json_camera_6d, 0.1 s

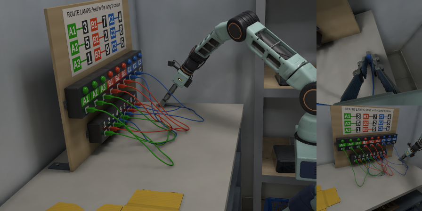R 28 -21 1771, -54 73 42, 26 -32 91, 14. Base. Camera 570, -7 -95 -32
{"arm": {"position": [0.028, -0.021, 1.771], "rotation": [-0.803, -0.596, 0.017, 0.260, -0.325, 0.909], "gripper": 0.014}, "base": [0.000, 0.000, 0.000]}

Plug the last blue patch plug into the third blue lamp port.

{"arm": {"position": [0.033, -0.030, 1.766], "rotation": [-0.803, -0.596, 0.016, 0.260, -0.325, 0.909], "gripper": 0.000}, "base": [0.000, 0.000, 0.000]}
